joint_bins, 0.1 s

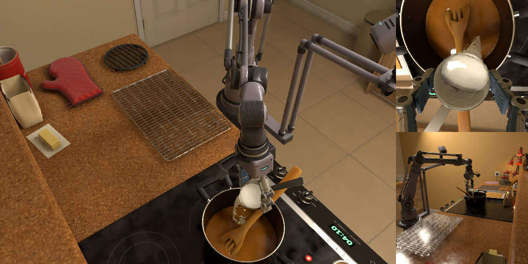R joints -50 21 94 7 83 57, 320 421 155, -2 17 -99, -14 -98 -16, 77. Camera 691 725 869, -39 -56 -73, -82 58 -1

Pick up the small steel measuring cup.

131 130 128 134 130 129 159
